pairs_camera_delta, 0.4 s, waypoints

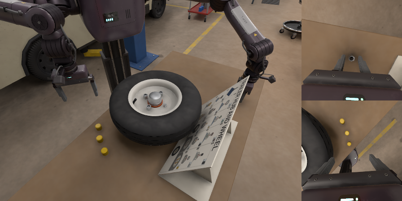R -277 -21 660, 4 69 72, -98 18 -12, 110. L 480 -16 894, 4 71 71, -48 63 -61, 40. Base. Camera 664, -4 -71 -71

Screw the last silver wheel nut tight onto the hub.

R: position x=+0 y=+0 z=+0 | L: position x=+0 y=+0 z=+0 grip=-31 | base forward=+0 left=+0 turn_left=+0.0
